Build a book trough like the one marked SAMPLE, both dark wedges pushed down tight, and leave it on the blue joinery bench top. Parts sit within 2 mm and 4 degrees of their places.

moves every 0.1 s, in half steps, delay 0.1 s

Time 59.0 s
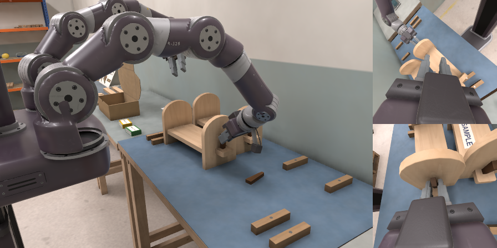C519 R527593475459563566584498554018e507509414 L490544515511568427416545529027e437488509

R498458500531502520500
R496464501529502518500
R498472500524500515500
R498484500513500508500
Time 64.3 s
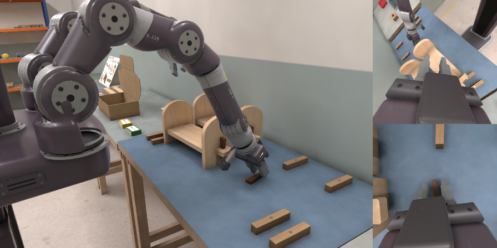C519 R554617455543584534563500422031e496512414 L490544515511568427416545529027e437488509

hold
hold
R498498498500500500495
hold
hold
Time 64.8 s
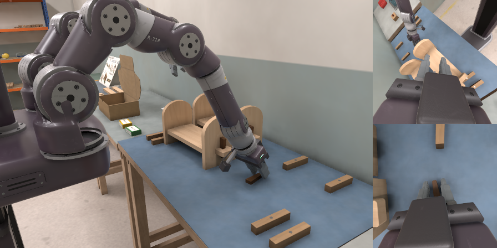C519 R555617455543584534563500422028e496512414 L490544515511568427416545529027e437488509

hold
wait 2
R498498498500500500484
hold
hold
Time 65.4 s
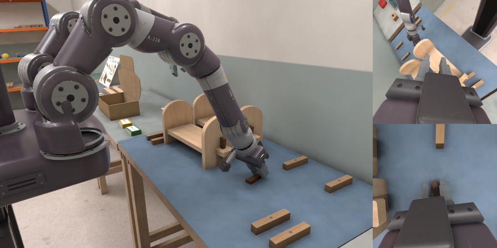C519 R555617455543584534563500422014e496512414 L490544515511568427416545529027e437488509

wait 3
R498476500500498498500
R496452503499494496500
R489428510498476486500
R482416519495456477500
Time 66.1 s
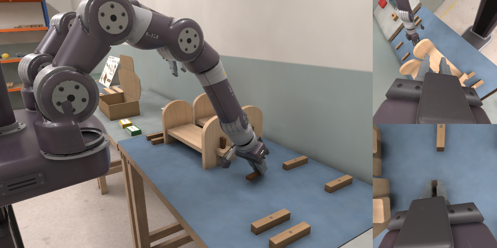C519 R554612455543583534564499423014e495508414 L491544515511568427416545529027e437488509

R475414526492444469500
R474420530491440465500
R474426530491438465500
R472432528491438463500
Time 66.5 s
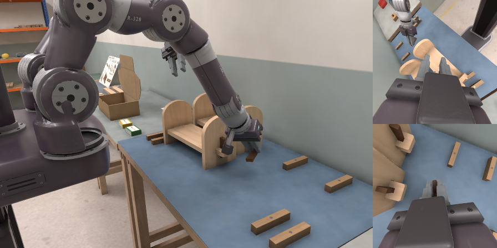C519 R550595460545576546585479451014e487497410 L490544514511568427416545529027e437488509

R472436528491438463500e473478484
R472440528490438461500
R472444528492440461500 L498498498
R472448528492440461500
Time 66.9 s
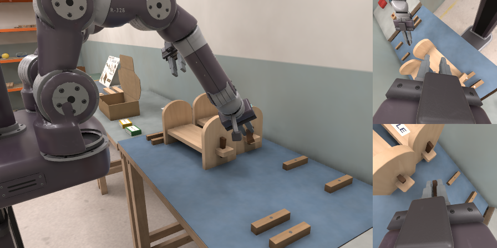C519 R544580467541567562586450498014e480491405 L490544515511568427416545529027e437489509

R470454528492440459500
R469458527492442459500
R469464527492442457500
R469466527492442457500
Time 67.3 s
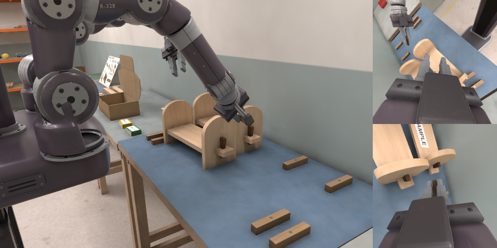C519 R539572472533561572565430530014e478489404 L490544515511568427416545529027e437489509

R469468527492442457500
R469474525494444458500
R469478525494444458500
R469480523494444456500
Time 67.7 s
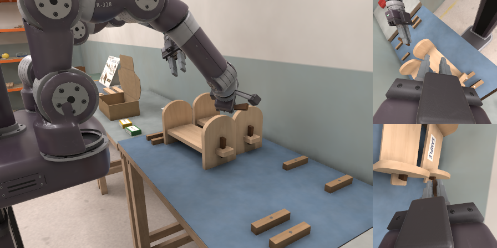C519 R532566479518557580517418555014e477488404 L490544515511568427416545529027e437489509

R467482523496442456500
R467486523496442458500
R467488523496442458500e505514509 Le502500502
R469490523498442458500
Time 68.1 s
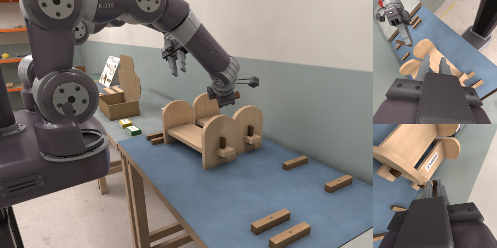C519 R526563483504557582473422556014e477489405 L490544515511568427416545529027e437489509

R469492521498442460500
R467494521499442462500
R467496521501442462500
R468500519501440462500
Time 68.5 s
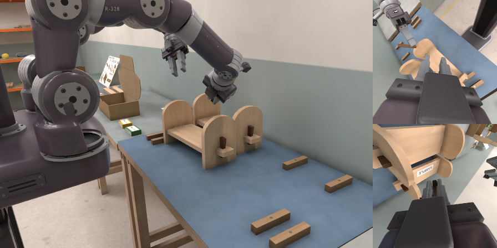C519 R518562489485561578427440533014e479492409 L490544515511568427416545529027e437489509

R468500519501440462500
R468500517501438464500
R470500516503438465500
R470500516503438467500
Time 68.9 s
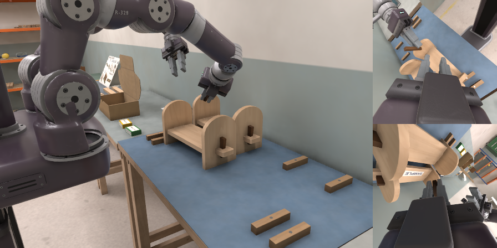C519 R512562493470567568407464495014e482495414 L490544515511568427416545529027e437489509

R470502516503438467500
R470502516504436469500
R470502514504436471500
R472502514502436473500
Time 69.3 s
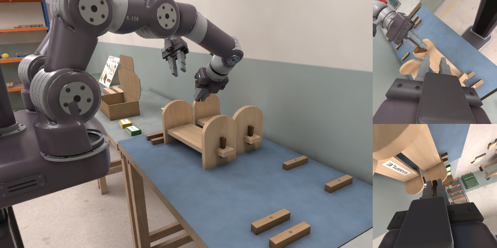C519 R507563496460573555411484457014e483497420 L490544515511568427416545529027e437489509

R472500514502436473500
R474500514503434475500
R476500514503438477500
R479500511503446481500
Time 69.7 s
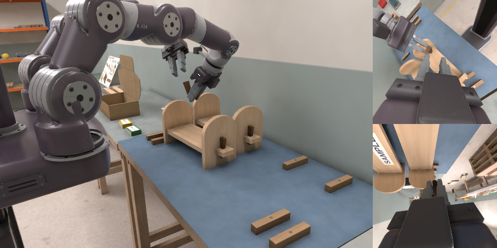C519 R501563500453581535440500420014e484502429 L490544515511568427416545529027e437488509

R483498508504458485500
R488498504503470490500
R494498501501484494500
hold
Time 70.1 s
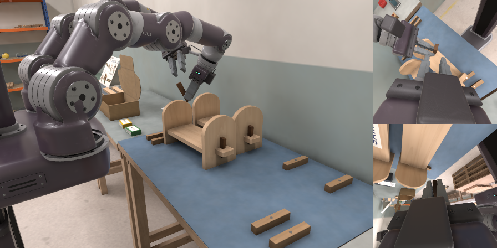C519 R498563502454586522468507405014e483505435 L490544515511568427416545529027e437488509

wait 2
R497498496500500500500
hold
R497498494
hold
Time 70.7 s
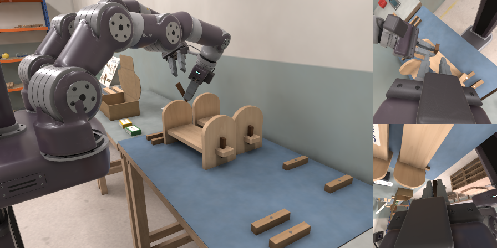C519 R497563502454586520471507405014e483506436 L490544515511568427416545529027e437488509

hold
hold
L498510484500498500500
L498524470
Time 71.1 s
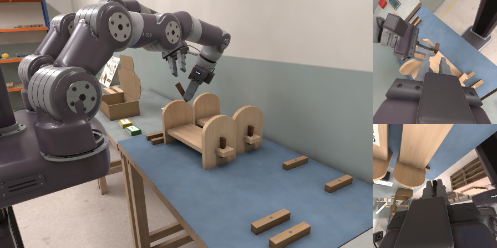C519 R497563502454586520471507405014e483505435 L490545514512567427416545528027e437488509

L496532460
L498532458
L501530462
L503526467
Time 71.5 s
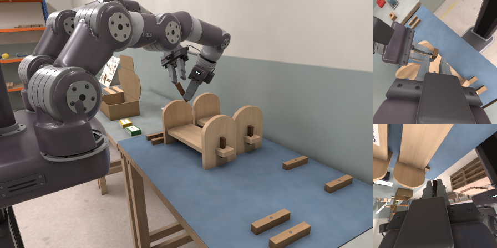C519 R497563502454586520471507405014e483505435 L490551507512567427415545528027e437486506

L503520475
L501514482
L500506488
hold
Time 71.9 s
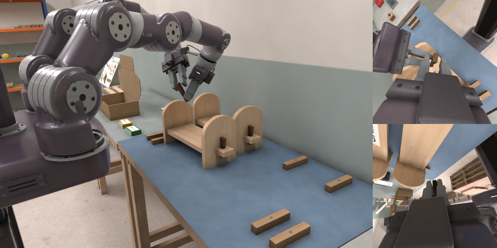C519 R497563502454586520471507405014e483505436 L491555502512567427415545528027e437486504

hold
L498498498498500500495
hold
hold
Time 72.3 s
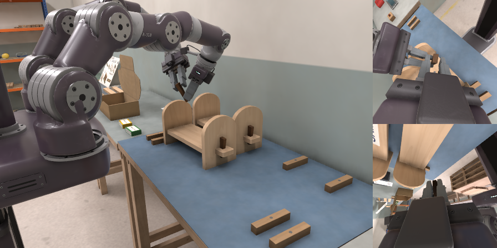C519 R497563502454586520471507405014e483505435 L491555502512567426415545528022e438486504

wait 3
L500498498502498500478
hold
L499498496500500500500
hold
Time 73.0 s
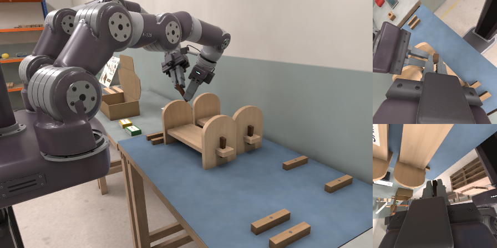C519 R497563502454586520471507405014e483505436 L491555502512567427415545527011e437486504

hold
hold
R497498496500500500516
hold
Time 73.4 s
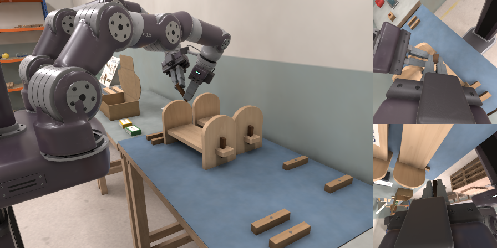C519 R497563502454586520471507405015e483506436 L491555502512567427415545528011e438486504

hold
L498498498
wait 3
R518494487e512512496 Le503502504
R536490471500500500497e520510487
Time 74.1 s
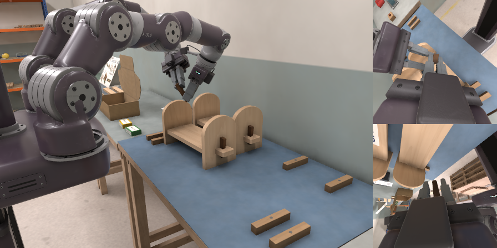C519 R497563502454586520471507405030e483505435 L491555502512567427415545528011e437486504

R534492437
R517496409 L498498500500498500500
R507496406 L484504518499488504500
R502496425 L470510543495476511500
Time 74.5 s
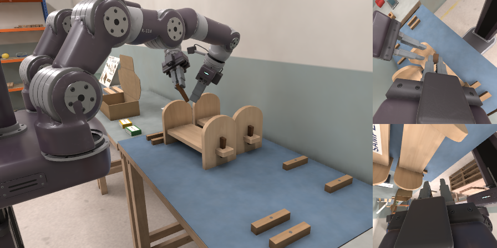C519 R504563488454586521471507405027e484500425 L491555503513567427415545526011e437486505

R500498460 L449512572492468515500
L434510592490464518500
L425506599492462517500
L425504597493462519500
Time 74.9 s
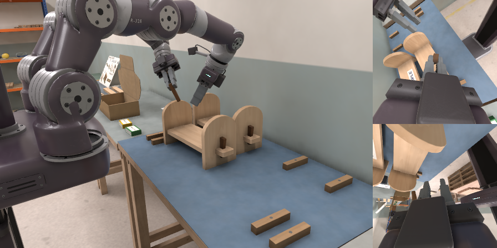C519 R504562481454586520471507405027e483498422 L482558516522565427408538506011e431488512

L431512597491458521500
L445530595491454521500
L483560577491454521500
L521586552491456521500
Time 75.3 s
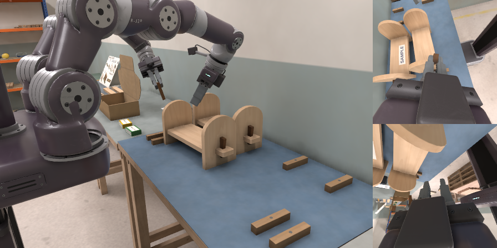C519 R504562481454587520471507405027e483498422 L468561537534564431406523475011e421493522

L549592521492464517500
L561582500495472511500
L553564489497482506500
L537544489499488504500
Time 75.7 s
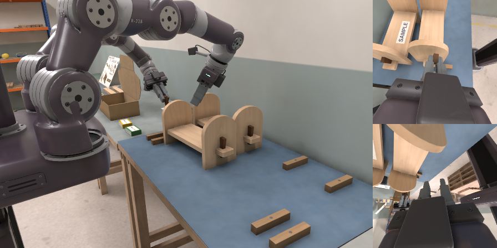C519 R504562482454587520471506405027e483498422 L475579544543565437413509451011e424506528

L519522493500492502500
L508506497
hold
hold
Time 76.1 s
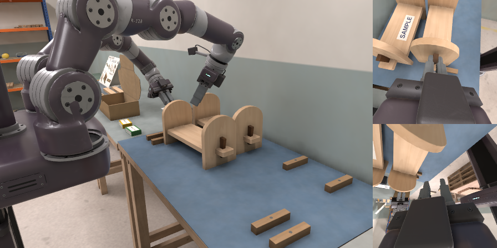C519 R504562482454587520471507405027e483498422 L480585543545565439416507446011e426510528

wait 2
L499496496
R501498496
L499496496
hold
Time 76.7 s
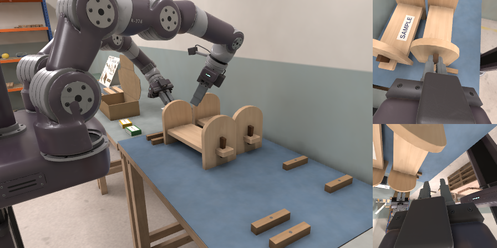C519 R504562481454587520471506405027e483498422 L481585543545565439416507446011e427510527

hold
L499506492503500495500
L498512488505500493500
L498516488507500491500
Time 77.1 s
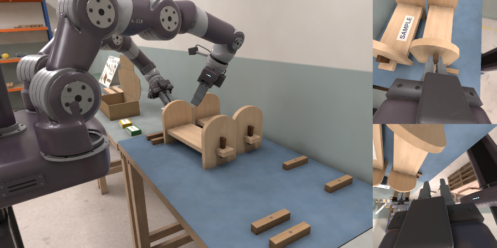C519 R504562481454587520471506405027e484498422 L481586542546565440416509446011e426509527

L498516488507502489500
L499514492
L499510496502500498500
L497506496
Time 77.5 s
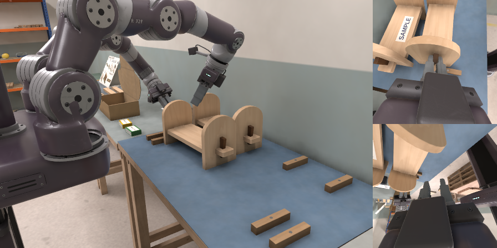C519 R504562481454587520471507405027e484498422 L480589541549564441417516447011e426510527

hold
L495498495
L495498495
L500500498495500509500
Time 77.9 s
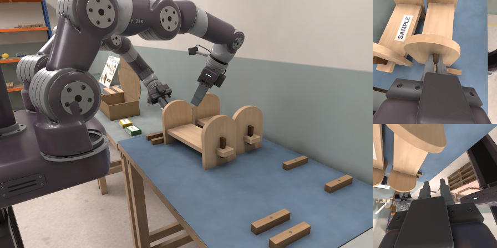C519 R504562481454587520471507405027e484498422 L480590540550564442417516447011e426510527

L504500499490500516500
L508504501487500520500
L510506503489500520500
L508510501493500511500
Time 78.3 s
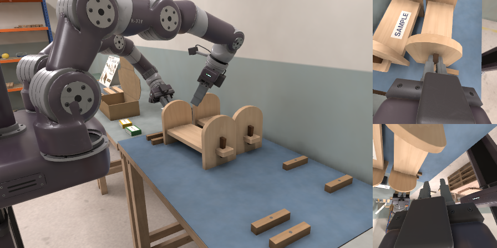C519 R504562481454587520471507405027e484498422 L481591541542565437416503446011e428513528

L504512499499500504500
L502510498
hold
hold
